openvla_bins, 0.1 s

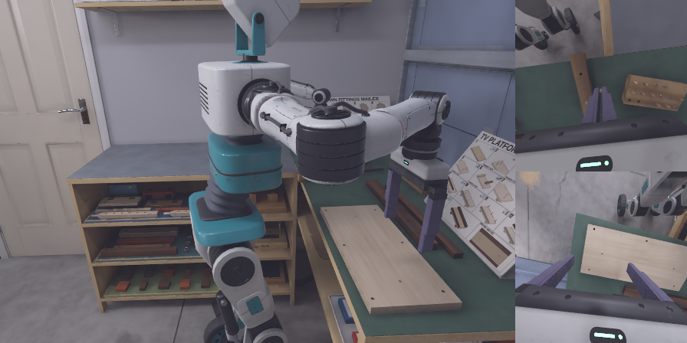R 322 122 694, 2 93 36, -12 -36 93, 128. L 268 -66 1401, 3 93 37, -5 -37 93, 6. Base. Camera 542, -2 -93 -36

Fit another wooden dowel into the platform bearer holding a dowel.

128 128 128 128 128 128 255 120 135 118 128 128 128 0 128 128 128
